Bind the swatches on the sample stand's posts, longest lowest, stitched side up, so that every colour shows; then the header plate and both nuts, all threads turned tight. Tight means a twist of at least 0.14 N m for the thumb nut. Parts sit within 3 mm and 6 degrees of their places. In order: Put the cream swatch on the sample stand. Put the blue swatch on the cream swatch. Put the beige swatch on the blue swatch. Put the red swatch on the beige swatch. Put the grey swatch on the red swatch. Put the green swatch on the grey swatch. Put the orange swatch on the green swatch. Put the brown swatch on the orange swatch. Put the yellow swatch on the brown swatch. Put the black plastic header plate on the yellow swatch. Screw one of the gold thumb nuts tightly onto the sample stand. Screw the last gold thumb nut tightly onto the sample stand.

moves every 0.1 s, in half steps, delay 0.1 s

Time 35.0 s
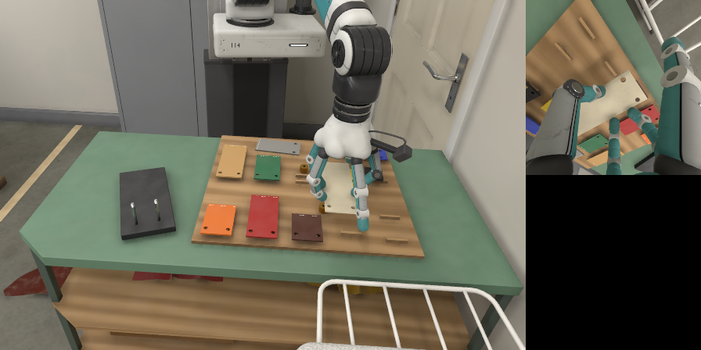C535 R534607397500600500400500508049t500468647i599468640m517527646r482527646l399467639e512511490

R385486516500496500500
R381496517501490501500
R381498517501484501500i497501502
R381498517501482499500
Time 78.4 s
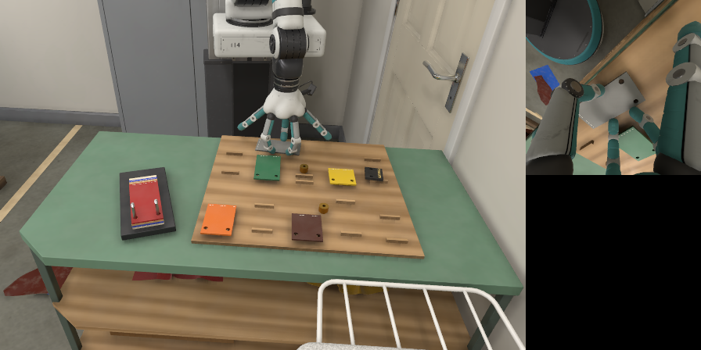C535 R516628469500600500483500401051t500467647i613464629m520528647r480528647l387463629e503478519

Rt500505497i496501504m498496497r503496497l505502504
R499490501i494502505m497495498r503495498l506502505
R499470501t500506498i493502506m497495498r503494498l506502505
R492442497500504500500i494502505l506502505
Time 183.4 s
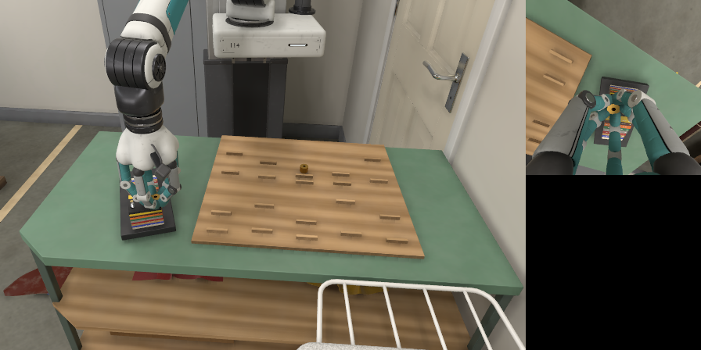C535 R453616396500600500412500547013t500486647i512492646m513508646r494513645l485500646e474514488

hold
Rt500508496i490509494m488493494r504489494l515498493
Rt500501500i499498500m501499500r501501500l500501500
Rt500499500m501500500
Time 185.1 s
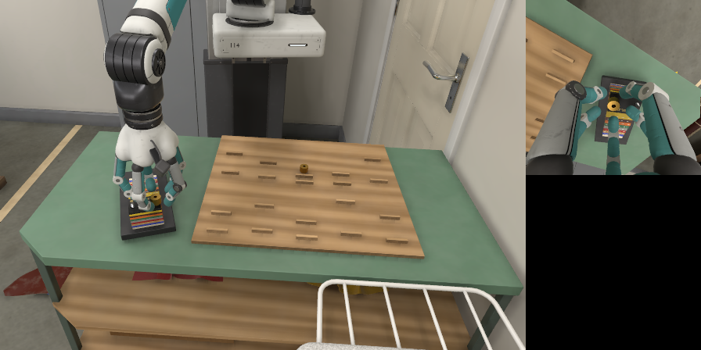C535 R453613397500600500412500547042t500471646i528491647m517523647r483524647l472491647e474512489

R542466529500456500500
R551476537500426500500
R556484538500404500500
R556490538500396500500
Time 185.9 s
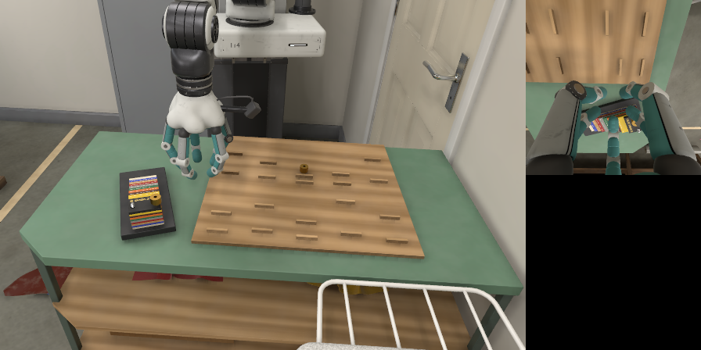C535 R474605410500600500423500436042t500471646i528491647m517523647r483524647l472491647e484494499

R556498538501390499500
R554498540501390499500
R553498538500388500500
R554498537500388500500
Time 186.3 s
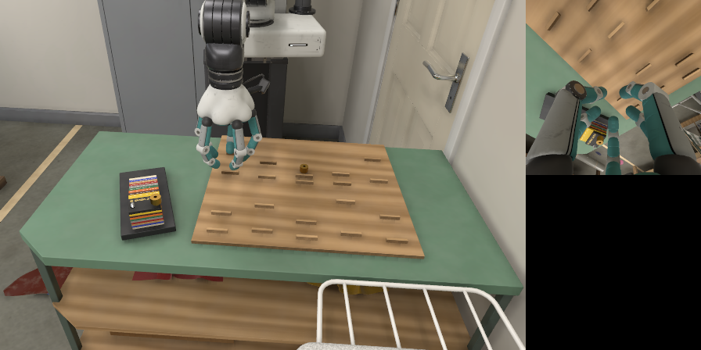C535 R486605418500600500497500400042t500471646i528491647m517523647r483524647l472491647e490488504

R554498537500388500500
R554498540500388500500
R554498540500388500500
R554498537500388500500
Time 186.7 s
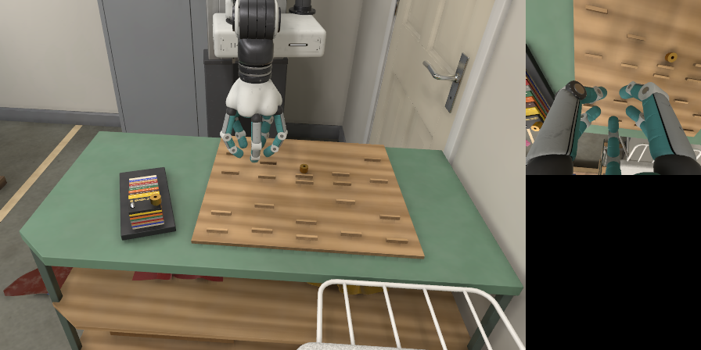C535 R499605426500600499574500433042t500471646i528491647m517523647r483524647l472491647e495484510

R554500537501388501500
R553502538501386501500
R553508538501386499500
R551512537501386499500
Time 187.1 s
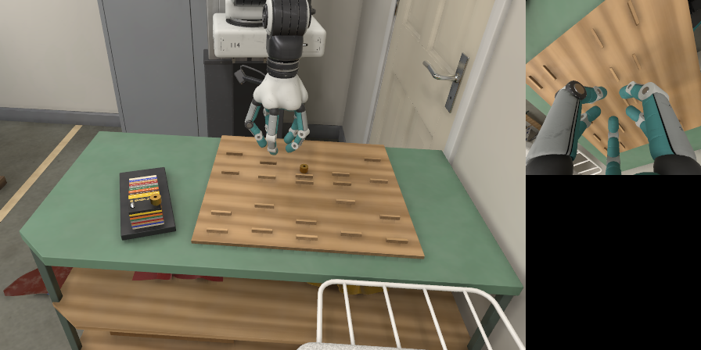C535 R511606434499600500599501514042t500471646i528491647m517523647r483524647l472491647e500481514

R550518535500388500500
R547524535500392500500
R536524529501410499500
R524520519501436499500
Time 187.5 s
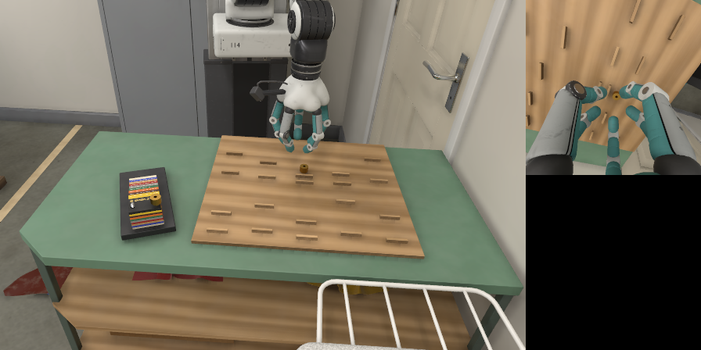C535 R523610441499600500554501584042t500471646i528491647m517523647r483524647l472491647e505480516

R514512512499462499500
R506504506499486499500
hold
hold
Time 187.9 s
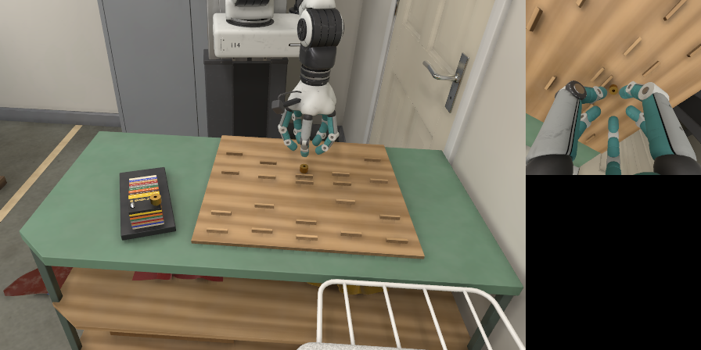C535 R527614444500600500524500597042t500471646i528491647m517523647r483524647l472491647e507481515

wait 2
R496496501
hold
R496498501
hold
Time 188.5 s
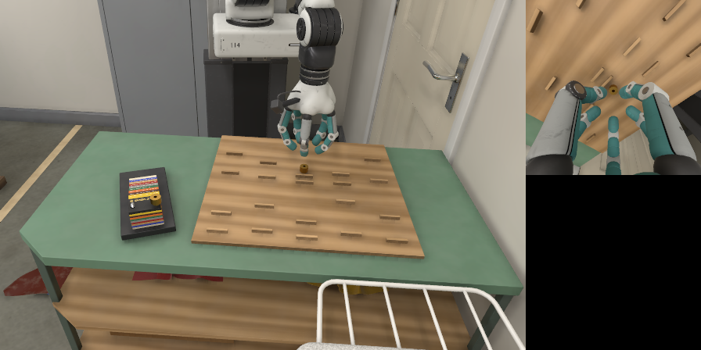C535 R527613444500600500524500597042t500471646i528491647m517523647r483524647l472491647e507481515

hold
hold
R499516501t500503500i496502500m497497500r502497500l504501500
R500534503t500505500i495502500m497496500r503496500l505501500
R500550503r503496500
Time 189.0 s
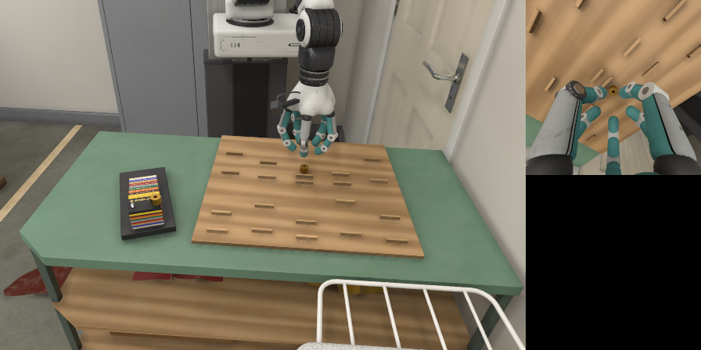C535 R527615444500600500525500597041t500471646i527491647m517523647r483523647l472491647e507482514

R499556501t500504499i494502498m496495498r503495498l506502498
R499544501t500501500i499500500m499499500r501499500l501500500
R497526503
R497512503
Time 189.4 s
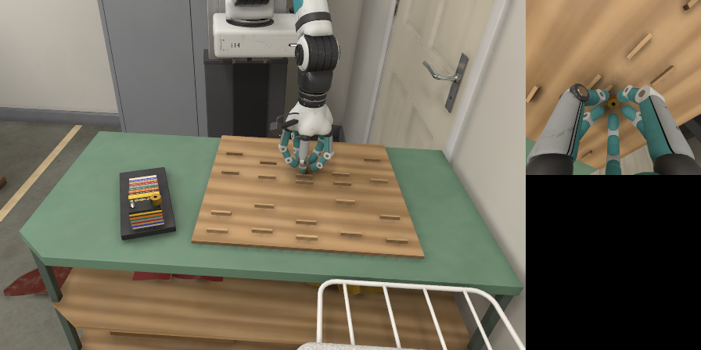C535 R527626444500600500525500597030t500476646i521493646m513518646r486519646l478493646e509487508

Ri501500500m501501500
Rt500499501
hold
Rt500499501i498501500m499498500r501499500l502501500
Rt500503501i495502500m497496500r503496500l505502500
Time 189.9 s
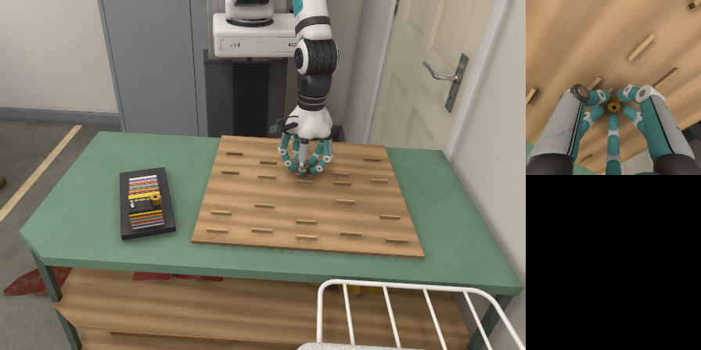C535 R527627443500600499525501597031t500477646i523493647m514519647r486520647l477492647e509487508

hold
Rt500504501i495502500m497496500r503496500l505502500
R498504507503498500500t500505500i495501500m497496500r503496500l505502500
Rt500505500i495501500m497496500r503496500l505502500
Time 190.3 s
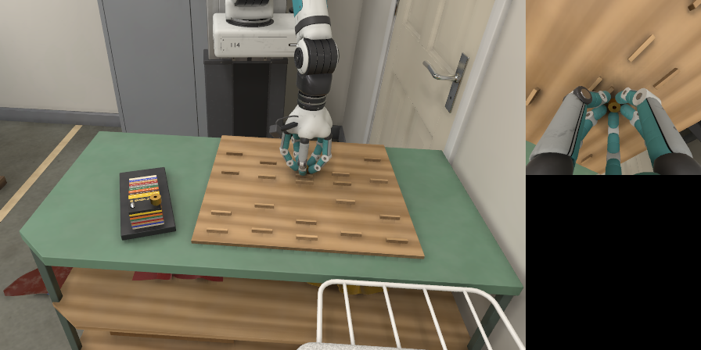C535 R527627443500600499525501597023t500480647i517495647m511515647r489516647l482494647e509487508

Rt500505500i495502500m497495500r503495500l506502500
Rt500505500i499500499m499499499r500499499l501500499
Rt500501499i497501498m498497498r502497498l503501498
Rt500504498i492503496m495493496r505493496l508503496
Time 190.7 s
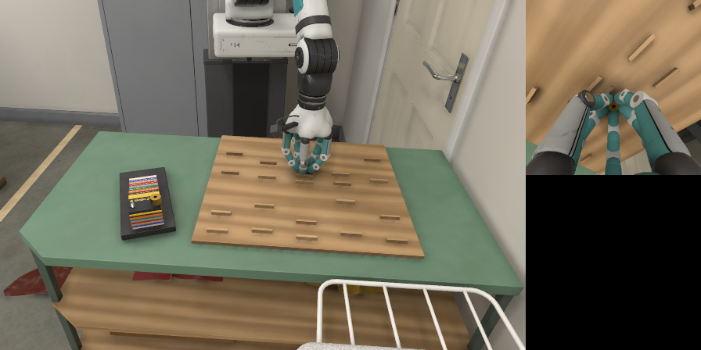C535 R527627443500600499524501597017t500484647i516495648m510514648r490514648l485495648e509487508

Rt500506496i487504494m492489494r508489494l513504494
Rt500509495i485505492m491488492r509488492l515505492
R498500504i486505492
R497484503r508489493l514506492
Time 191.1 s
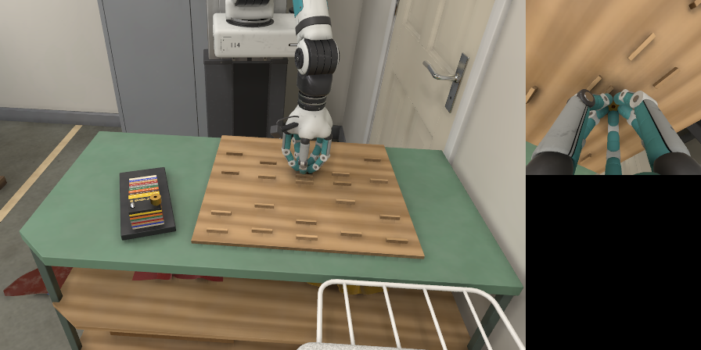C535 R527627443500600500524501597014t500485646i515495647m509512647r491512647l486495647e509487508

R494462503
R480428491500504500500
R461406479500508500500
R434416463500512500500
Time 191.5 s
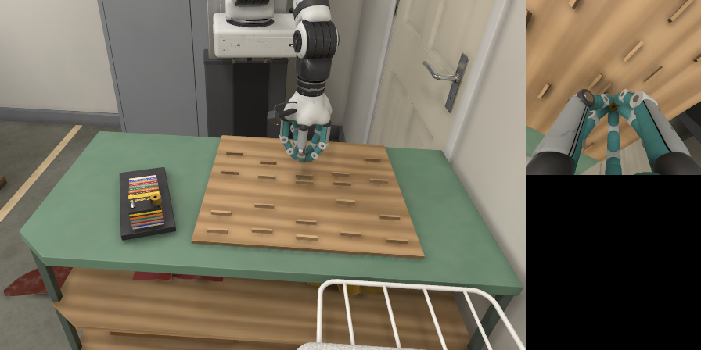C535 R524616442500600500526500597014t500485646i515495647m509512647r491512647l486495647e507483512

R412442448501516499500
R400470438501516499500
R395490437500514500500
R393498437499510501500
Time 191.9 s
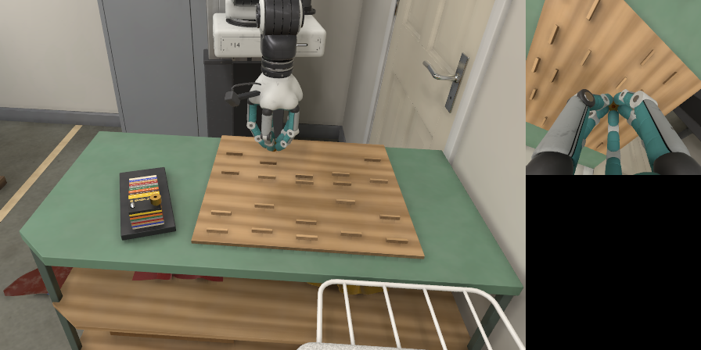C535 R505605430501600500537499593014t500485646i515495647m509512647r491512647l486495647e498481513

R391498438499508501500
R391498438
R393498437499504501500
R394498438
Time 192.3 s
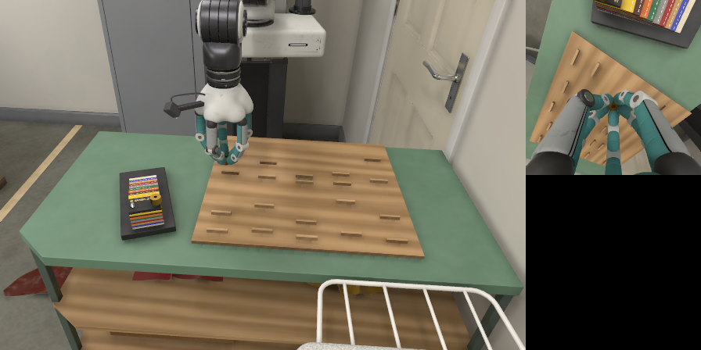C535 R481605416501600500541500591014t500485646i515495647m509512647r491512647l486495647e488489504

R394498438500502500500t500508496m493489493r507489493l514507492
R394502438500504500500
R398506440499504501500
R414512450499504501500
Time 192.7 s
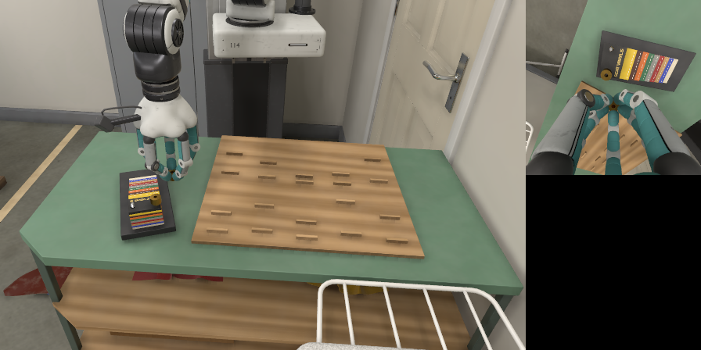C535 R457606402501600501544499590014t500485646i515495647m509512647r491512647l486495647e478501495

R432514460
R454512475499502501500
R473506487
R489502494
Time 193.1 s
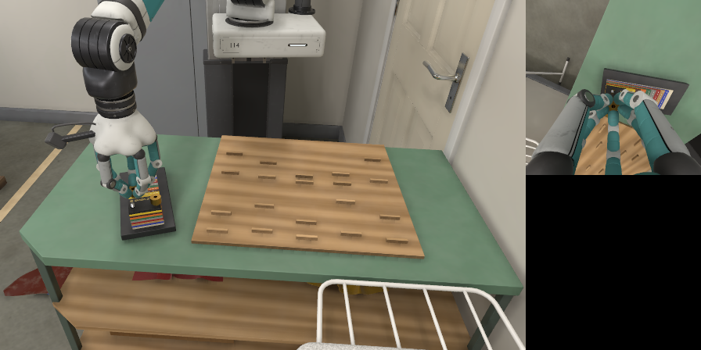C535 R443609394501600501546499589014t500485646i515495647m509512647r491512647l486495647e470515488

R497498500499500501500
hold
hold
hold
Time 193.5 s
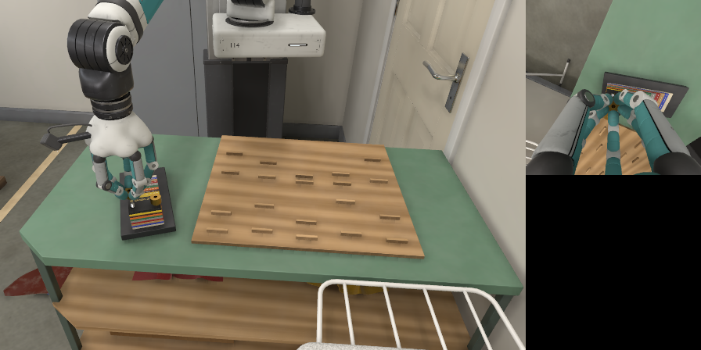C535 R442609394500600500546500589014t500485646i515495647m509512647r491512647l486495647e470517488

Rm492490493l514506491
R503498503
R504498502
hold
hold
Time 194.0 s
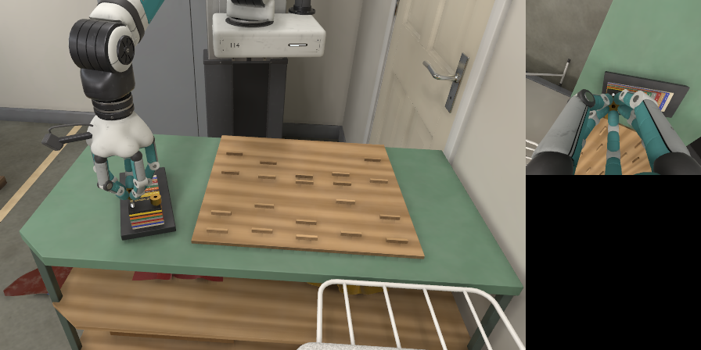C535 R443609393500600500546500589014t500485646i515495647m509512647r491512647l486495647e470517488

hold
R500502503
R500508503
R500512503
R500510503
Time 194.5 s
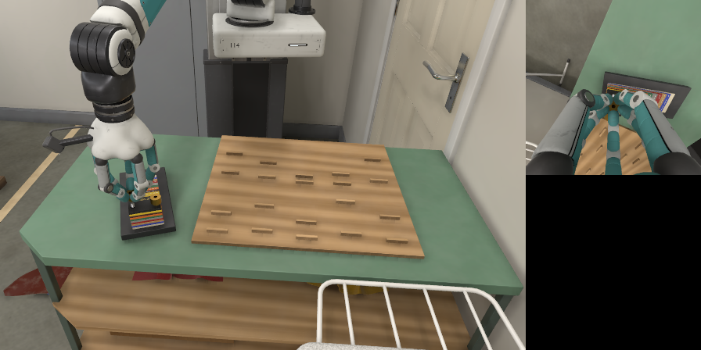C535 R443611394500600500546500589014t500485646i515495647m509512647r491512647l486495647e470517487

R501508501
R501508501
R500508503
R500508503
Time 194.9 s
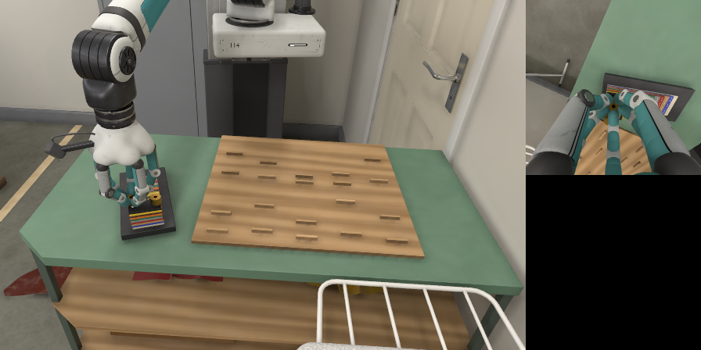C535 R443613393500600500546500589014t500485646i515495647m509512647r491512647l486495647e470519487

hold
hold
R503502503500526500500
R503502503500556500500
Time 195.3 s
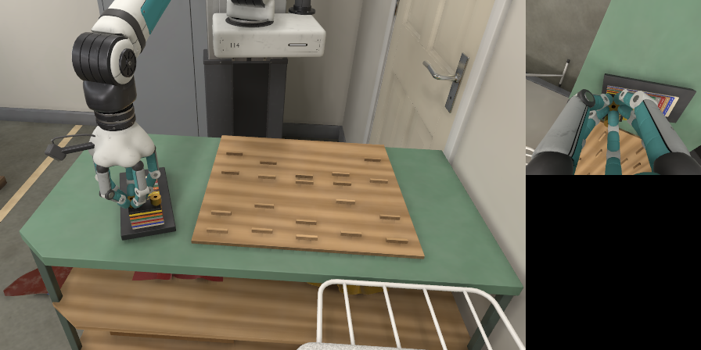C535 R443614393500600500548500588014t500485646i515495647m509512647r491513647l486495647e470519487

R500502503500580500500
R500502503500596500500
R501502504500604500500
R503502503500604500500
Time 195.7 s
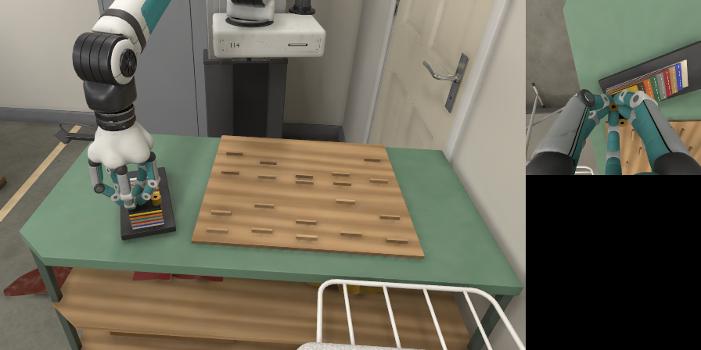C535 R443614393499600500591501542014t500485646i515495647m510512647r491513647l486496647e470519487

R503502503501604499500
R503502503499604499500i486506492m491491493
R501502504500604500500
R501500504500604500500
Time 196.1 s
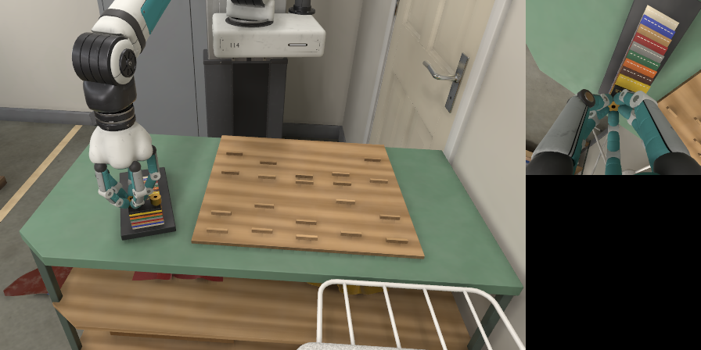C535 R443614393500600500594500465014t500485646i515495647m509512647r491513647l486496647e470519487

R501502501500604500500
R501502501500604500500
R503500503499604499500
R501502501499604499500
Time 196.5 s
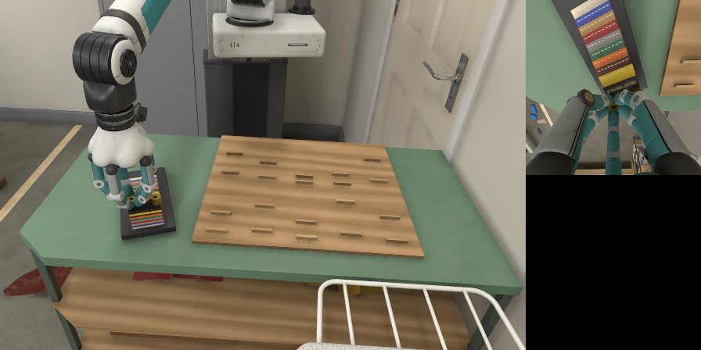C535 R443614393499600500541500409014t500485646i515495647m509512647r491513647l486495647e470519487

R501502501500604500500
R501500501500604500500
R501500501500602500500
R501502501499602499500
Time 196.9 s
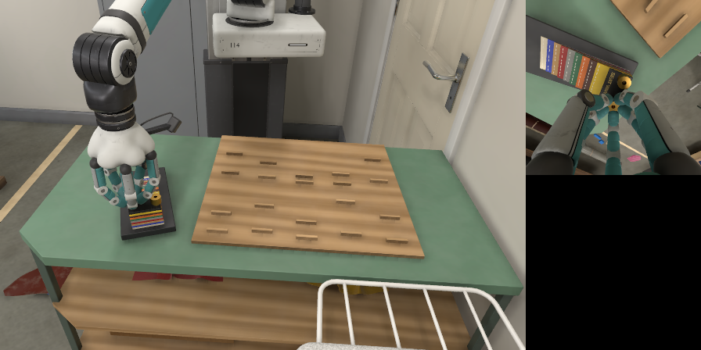C535 R443614393500600500463500407014t500485646i514495647m509512647r491513647l486495647e470519487

R501502501499604499500
R501500501500604500500
R501500501500604500500
R500502503500604500500
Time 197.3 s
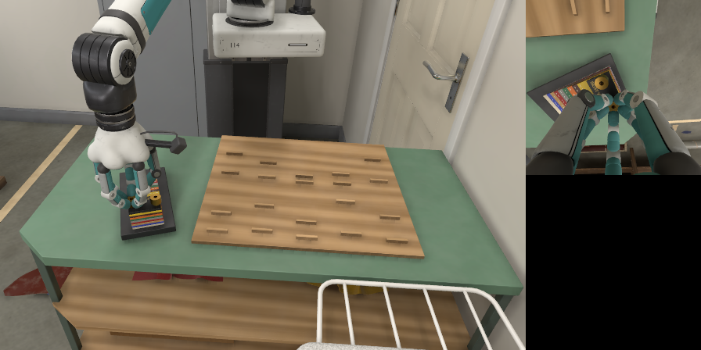C535 R443614393500600500408500461015t500485646i514495647m509513647r491513647l486495647e470519487

R500500503500602500500
R500500503500602500500
R500502503500604500500
R500502503500604500500
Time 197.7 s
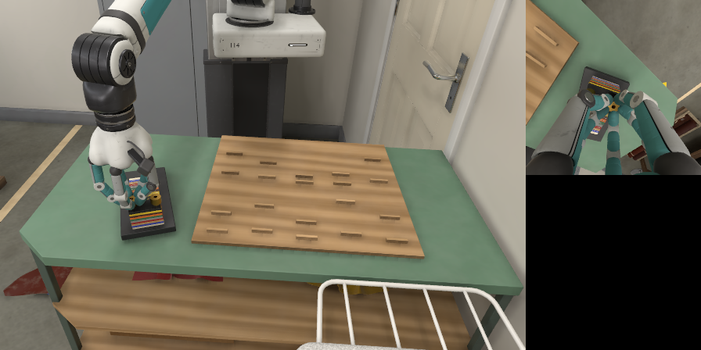C535 R443614393500600500407500538015t500485646i514495647m509513647r491513647l486496647e470519487

R500500503500602500500
R501500504500602500500
R501502504499604501500
R500502503500604500500
